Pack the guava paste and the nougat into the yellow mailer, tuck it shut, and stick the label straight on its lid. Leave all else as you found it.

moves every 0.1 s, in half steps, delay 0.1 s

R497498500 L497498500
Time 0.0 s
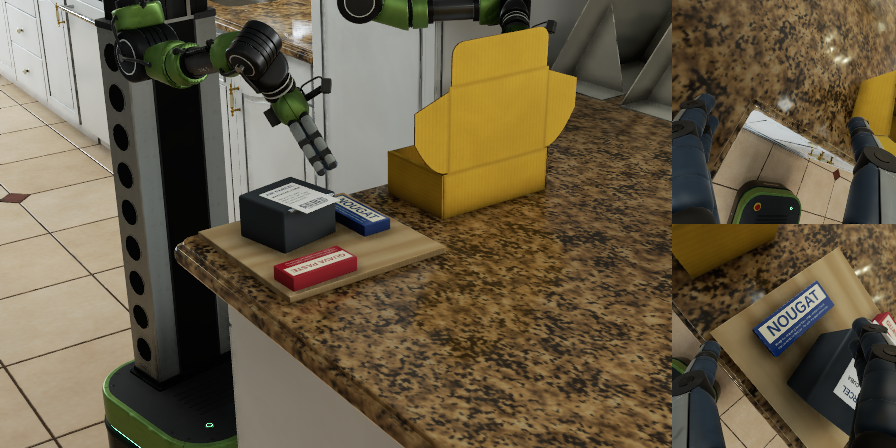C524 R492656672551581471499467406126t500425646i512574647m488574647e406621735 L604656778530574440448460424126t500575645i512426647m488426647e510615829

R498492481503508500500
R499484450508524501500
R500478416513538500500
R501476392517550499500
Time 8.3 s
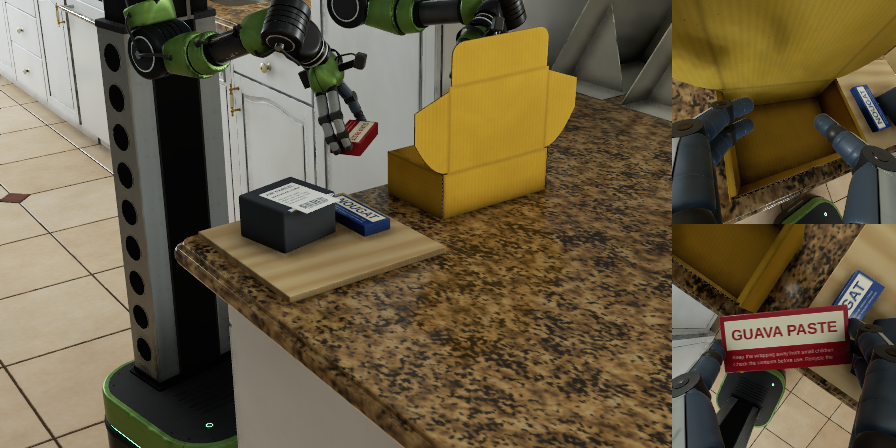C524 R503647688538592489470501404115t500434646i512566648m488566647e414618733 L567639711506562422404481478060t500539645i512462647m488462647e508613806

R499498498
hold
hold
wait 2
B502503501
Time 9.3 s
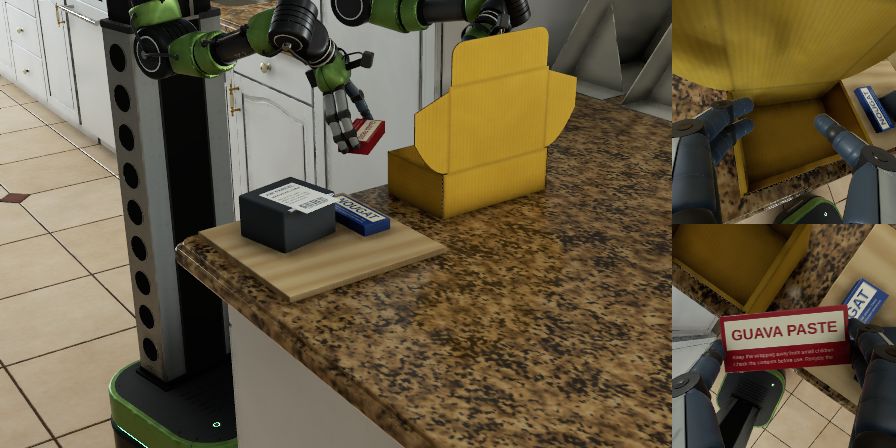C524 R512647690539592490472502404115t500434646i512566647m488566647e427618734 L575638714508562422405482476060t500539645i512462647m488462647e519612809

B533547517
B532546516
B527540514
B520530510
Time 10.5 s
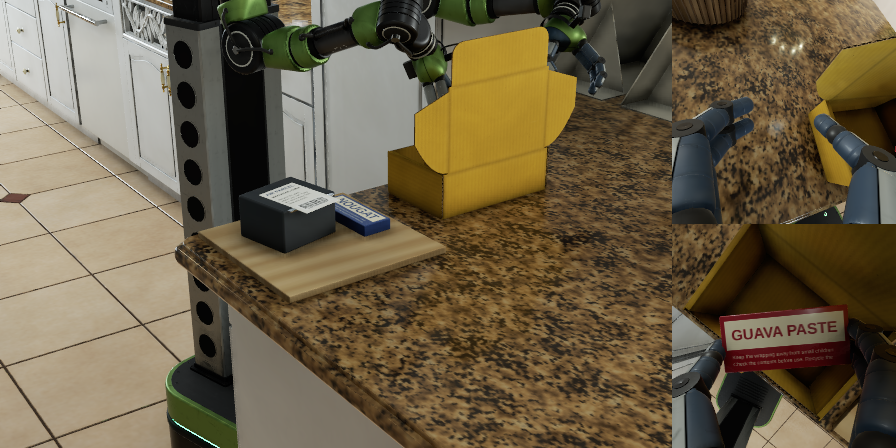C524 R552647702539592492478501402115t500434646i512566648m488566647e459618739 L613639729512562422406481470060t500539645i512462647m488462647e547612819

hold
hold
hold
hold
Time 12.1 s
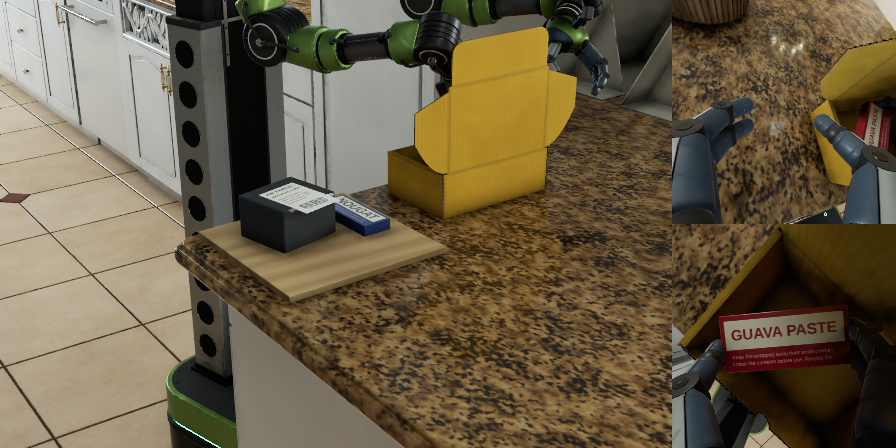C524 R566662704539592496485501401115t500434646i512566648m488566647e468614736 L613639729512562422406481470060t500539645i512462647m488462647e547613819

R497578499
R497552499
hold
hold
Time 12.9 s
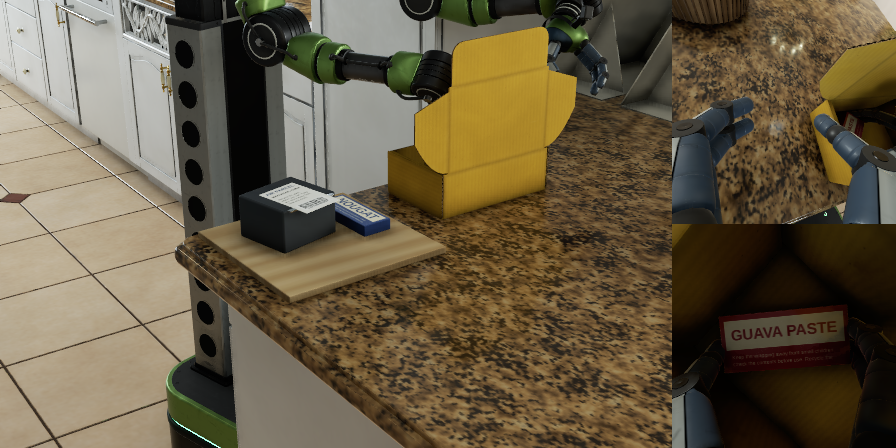C524 R566675704539592495485501401115t500434646i512566648m488566647e468614736 L613639729512562422406481470060t500539645i512462647m488462647e547613819

R498490501t500506501i500494501m500494501
R498466501t500499500i500501500m500501500
R498436501t500498500i500502500m500502500
R498412501i500502500m500502500
R493404500500502500500
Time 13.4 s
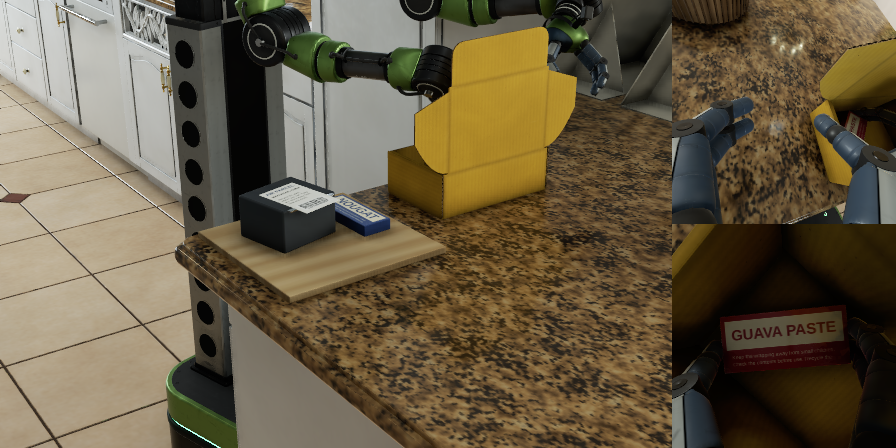C524 R566669704539592495485501401120t500431646i512568647m488568647e468614736 L613639729512562422406481470060t500539645i512462647m488462647e547613819

R470418491501510502500t500498500i500501500m500501500
R442438479501522504500t500497500i500502500m500501500
R413456464500534507500m500501500
R391462453499542510500m500501500
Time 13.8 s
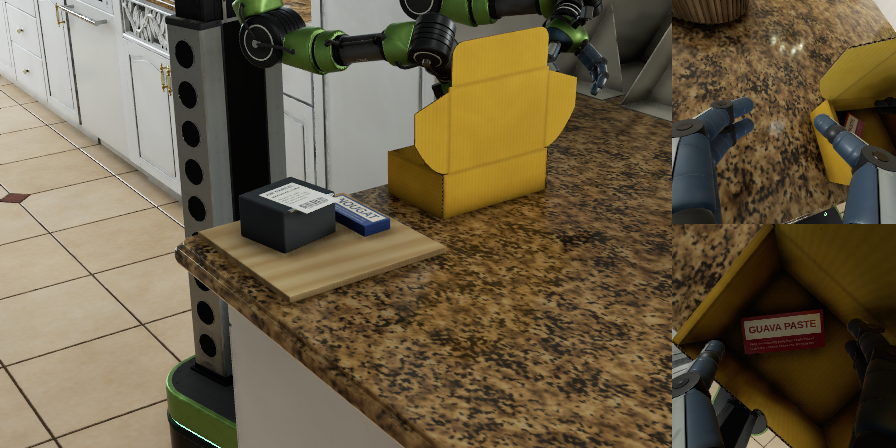C524 R561657702538592493479501402124t500429646i512570647m488570647e463617738 L613639730512562422406481470060t500539645i512462647m488462647e547613819

R378468444501546512500
R372474439502548513500
R371482437503548512500
R370488436504548514500
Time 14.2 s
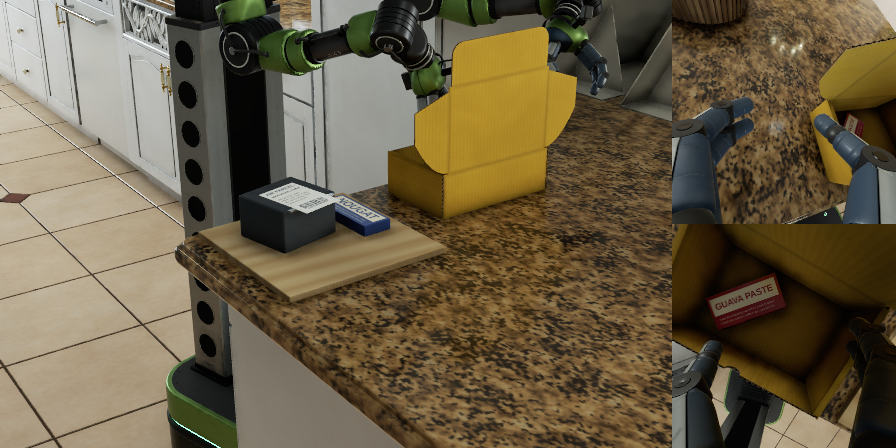C524 R542652693529594485455500410126t500428646i512571647m488571647e453620741 L613639729512562422406481470060t500539645i512462647m488462647e547613819

R371492437504548514500
R371494437503548515500
R375498439504548517500
R380498443504544517500
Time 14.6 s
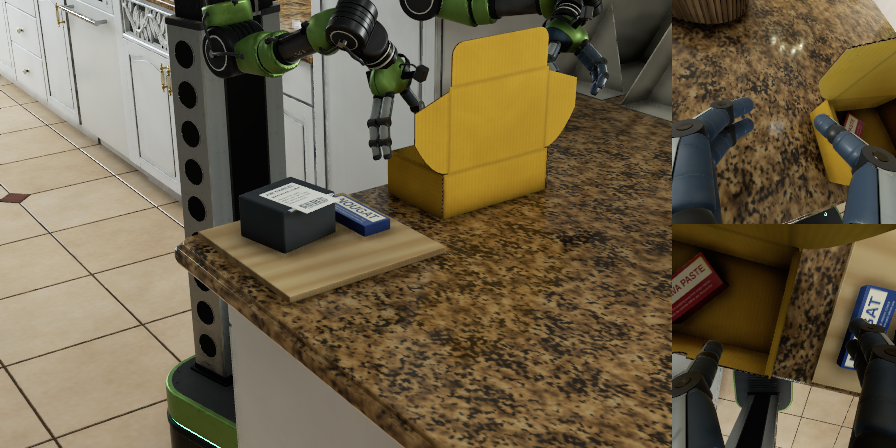C524 R522651683518597481434498425126t500428646i512571647m488571647e446622743 L613639729512562422406481470060t500539645i512462647m488462647e547612819

R394500450506540516500
R414500459503532512500
R443500473501522509500
R468500485502512506500
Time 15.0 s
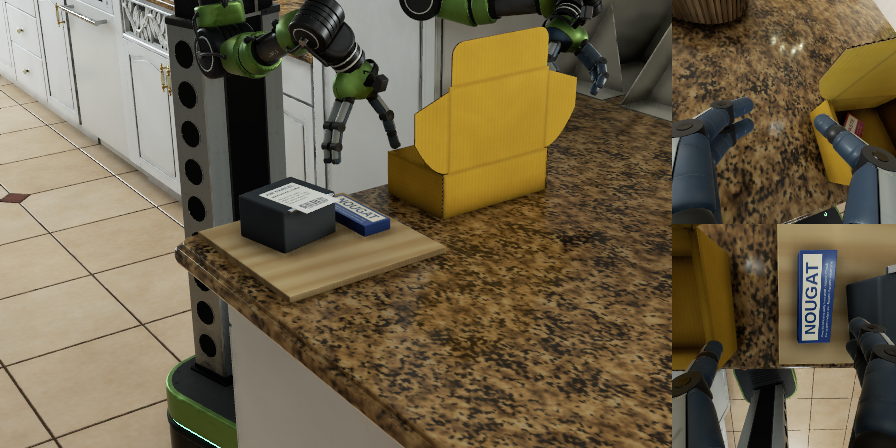C524 R506651675507598481420494440126t500428646i512571647m488571647e443622744 L613639729512562422406481470060t500539645i512462647m488462647e547612819

hold
hold
hold
hold
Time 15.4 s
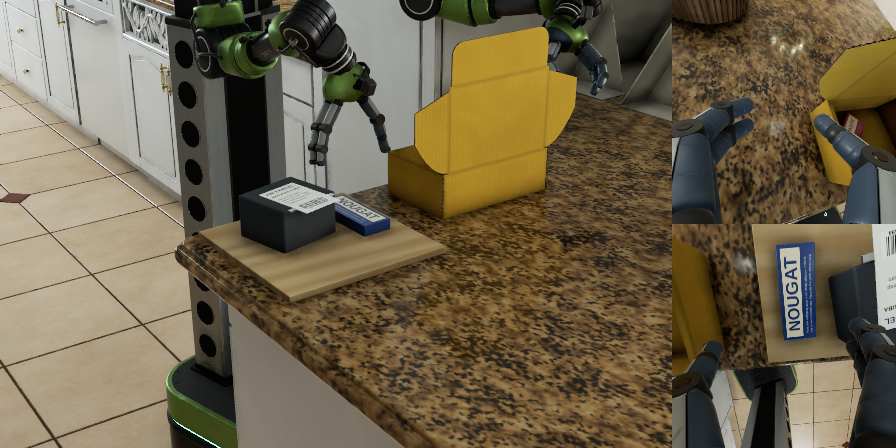C524 R503651674504598482418493443126t500428646i512571647m488571647e443622743 L613639729512562422406481470060t500539645i512462647m488462647e547612819

R497510502t500508500i500493500m500492500
R494520502t500511500i500489500m500489500
R493532500t500511499i500490499m500489499
R492540496t500510499i500491499m500490499
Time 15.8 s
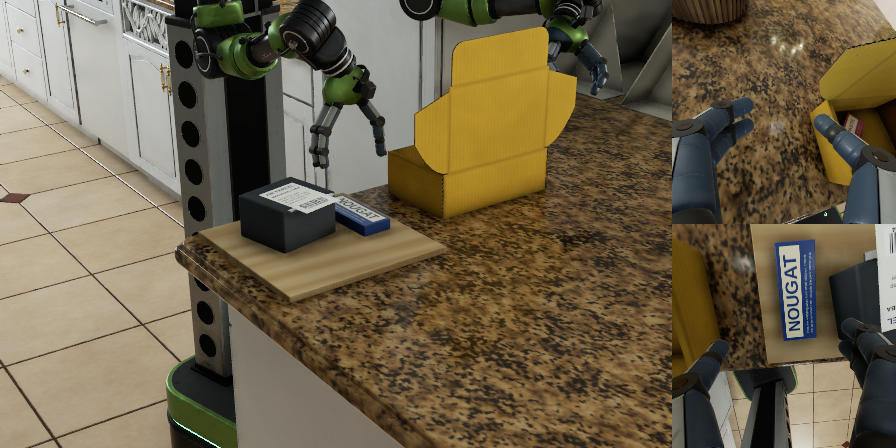C524 R503654674504598482418493443104t500439646i512560647m488560647e442623744 L613639729512562422406481470060t500539645i512462647m488462647e547612819

R491544494t500511500i500490500m500489500
R490546492t500512500i500489500m500489500
R490544492t500505500i500490500m500494500
R489544491t500505500i500496500m500495500
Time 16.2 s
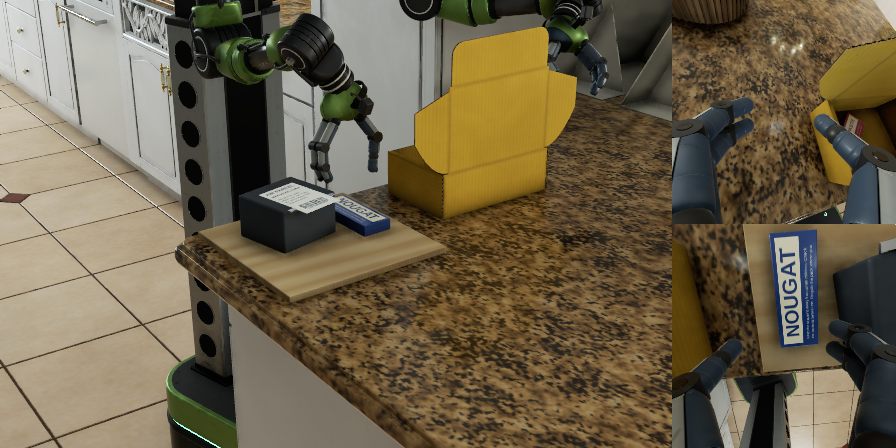C524 R502661672504598482418493443080t500451645i512548647m488548646e441623745 L613639729512562422406481470060t500539645i512462647m488462647e547612819

R486540490m500498500
R486540490t500510500i500495500m500492500
R486538490t500504500i500497500m500497500
R487538492t500499500i500499500m500501500
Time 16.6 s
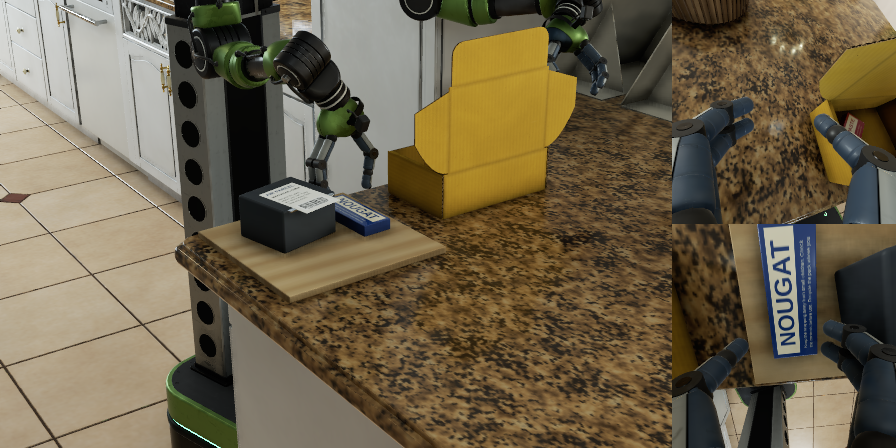C524 R500667671504598482418493443068t500458646i512544647m488542646e441623745 L613639729512562422406481470060t500539645i512462647m488462647e547612819

R491536494t500496500m500503500
R492532496
R496522498
hold
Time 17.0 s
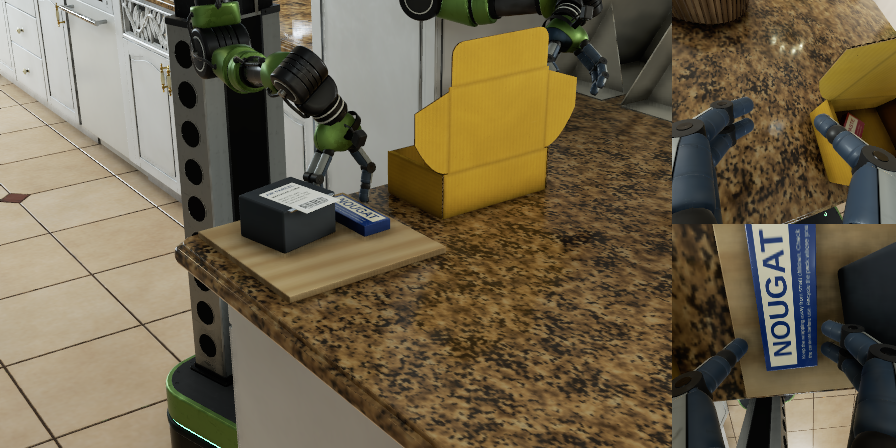C524 R499673670504598482418493443074t500454646i512545647m488545646e440623745 L613639729512562422406481470060t500539645i512462647m488462647e547612819

R498504501
hold
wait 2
Rt500504500i500496500m500496500
Rt500512500i500488500m500488500
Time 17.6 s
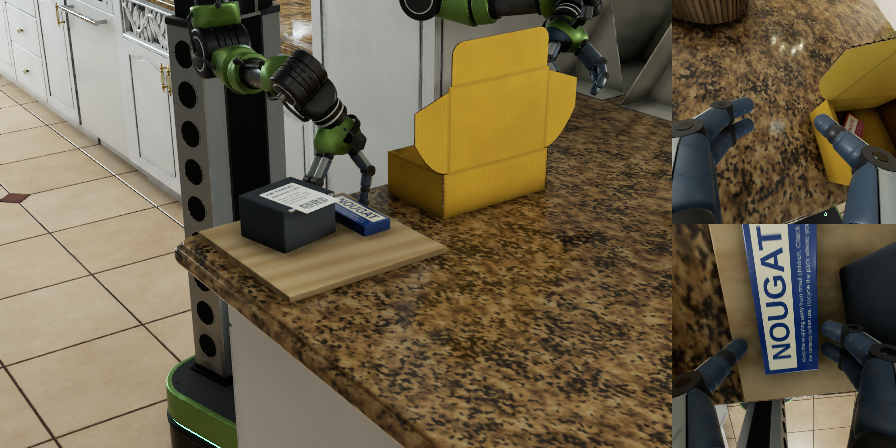C524 R499673669504598482418493443073t500454646i512544647m488544646e440623745 L613639729512562422406481470060t500539645i512462647m488462647e547612819

Rm500488500
Rt500512500i500493500m500488500
Rt500505500i500499500m500497500
Rt500505499i500496499m500497499
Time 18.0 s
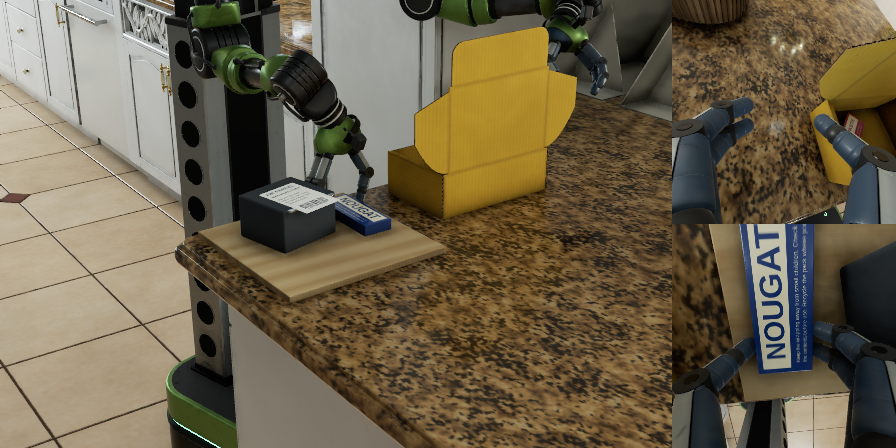C524 R499673670504598482418493443052t500465646i512535647m488534647e440623745 L613639729512562422406481470060t500539645i512462647m488462647e547612819

Rt500514496i500488497m500490497
Rt500523493i500481496m500483496
R499496503
R508476516t500523493i500479495m500480496
R520452533497500499500
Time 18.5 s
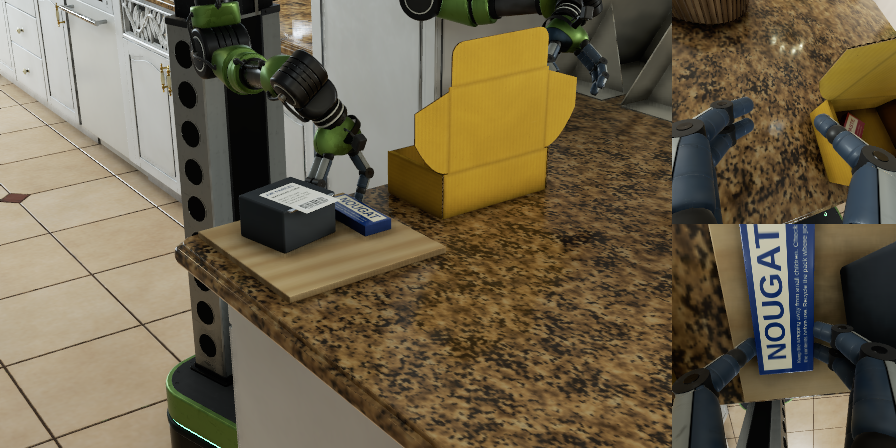C524 R499673670504598482418493443049t500467645i512534646m488533646e440623746 L613639729512562422406481470060t500539645i512462647m488462647e547612819

R533428553497502499500
R541412569497502502500
R550402577
R556404583499504503500
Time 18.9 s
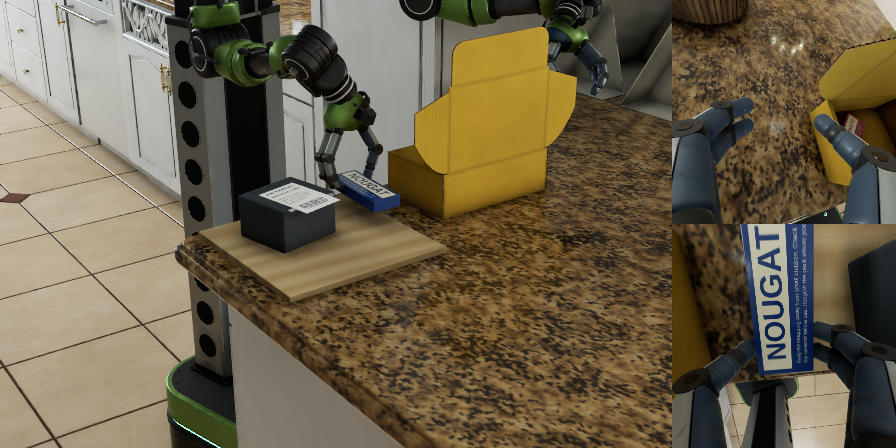C524 R505661679503598480418491444049t500467645i512534646m488533646e440623749 L613639729512562422406481470060t500539645i512462647m488462647e547613819

R564416585499504503500
R575430582499504503500
R588450581499502506500
R602466576499502506500
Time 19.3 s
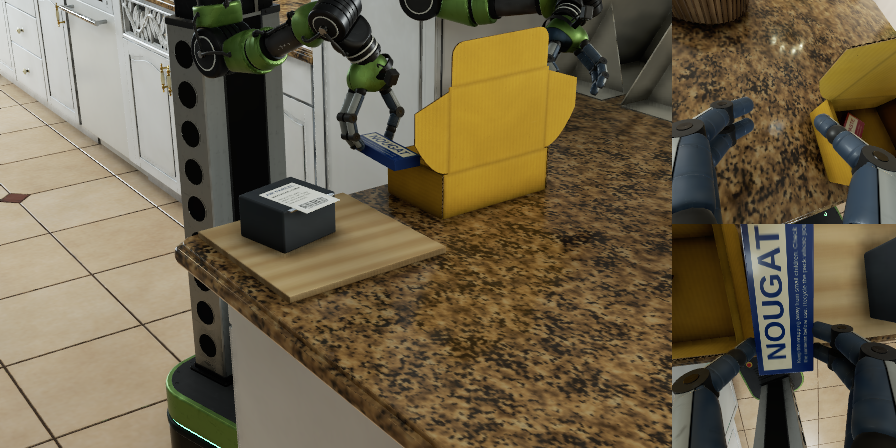C524 R516649692500598480417489446049t500467645i512534646m488533646e443623749 L613639729512562422406481470060t500539645i512462647m488462647e547612819

R610482566499502506500
R611492553499502506500
R601496536
R584498525499500503500
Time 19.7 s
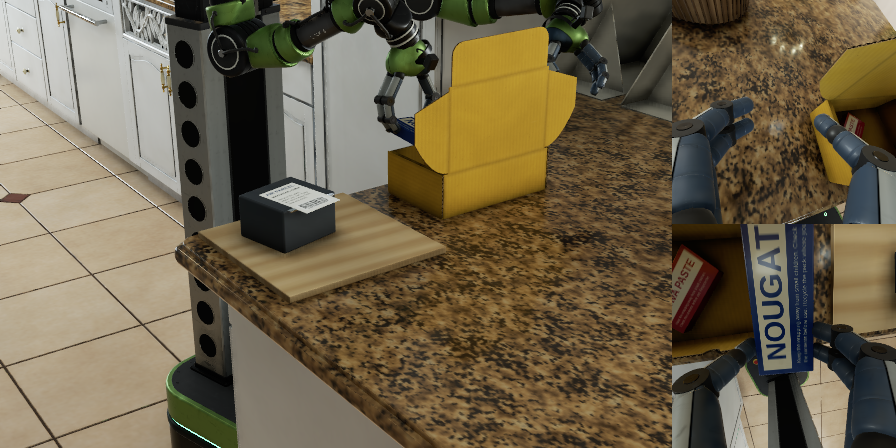C524 R534647701496598479417485447049t500467645i512534646m488533646e453621746 L613639729512562422406481470060t500539645i512462647m488462647e547612819

R555498514
R529498507
R509498503500500500500
R501498502
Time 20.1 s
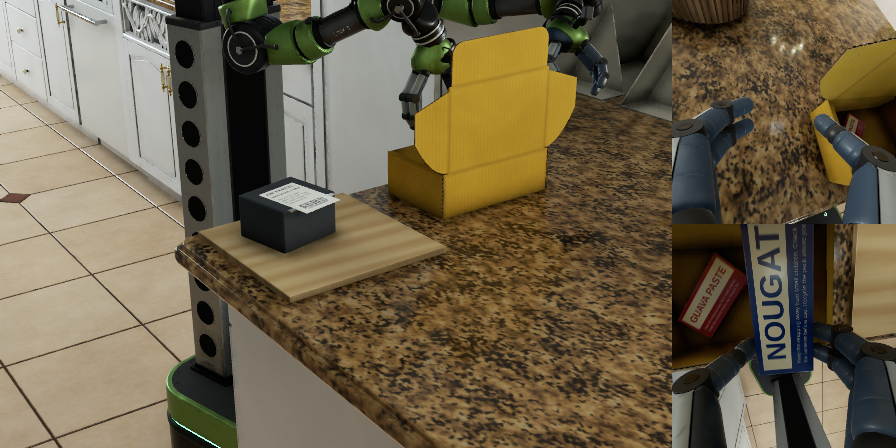C524 R541648702495598479417484447049t500467645i512534646m488533646e458620745 L613639729512562422406481470060t500539645i512462647m488462647e547613819

hold
R498498501499500498500
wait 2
R499520496498496497500
R502544489496494498500
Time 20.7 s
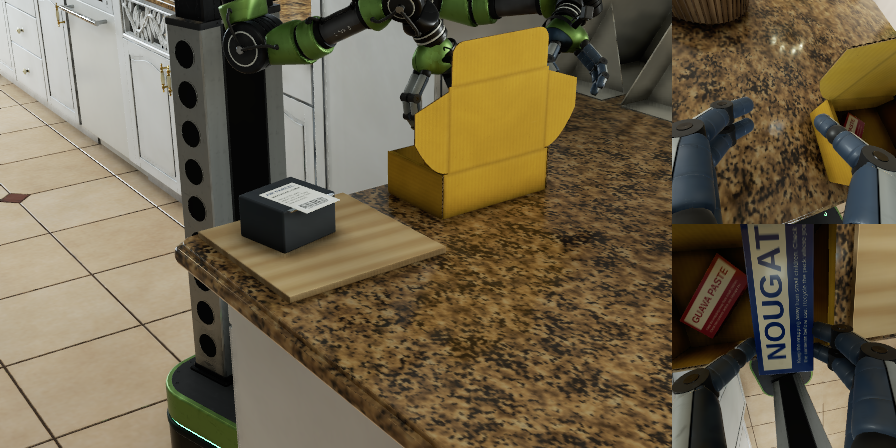C524 R541648702496598479417485447049t500467645i512534646m488533646e458620745 L613639729512562422406481470060t500539645i512462647m488462647e547613819

R502572489496494498500
R502590492496494498500
R499598496
R497598499
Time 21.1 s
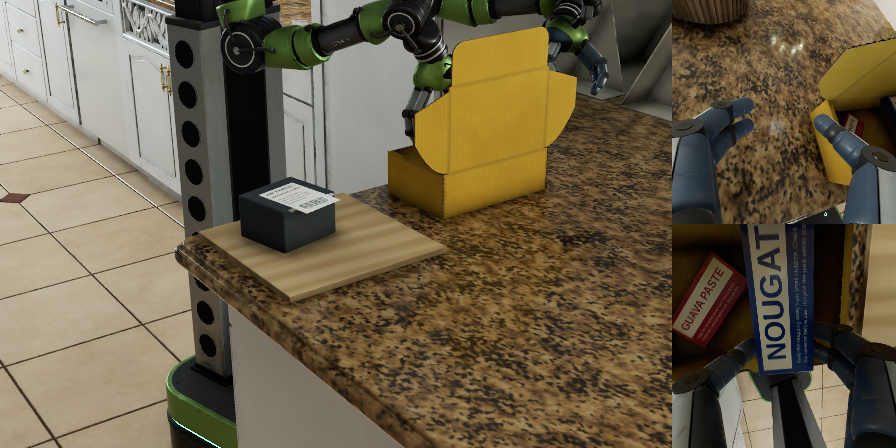C524 R542659700497597477418485444049t500467645i512534646m488533646e455621746 L613639729512562422406481470060t500539645i512462647m488462647e547613819

R497586499
R496570501
R498546501
R497524502
